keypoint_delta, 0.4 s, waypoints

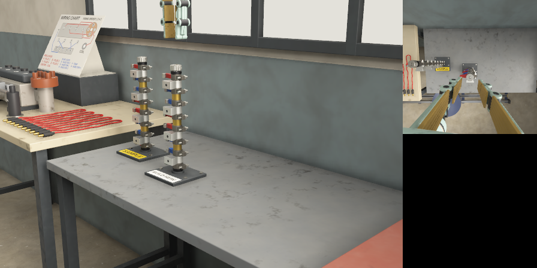R -75 72 1424, 0 100 0, 56 0 -83, 52. Camera 1227, 0 26 97, 100 1 0

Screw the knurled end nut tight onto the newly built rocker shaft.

done
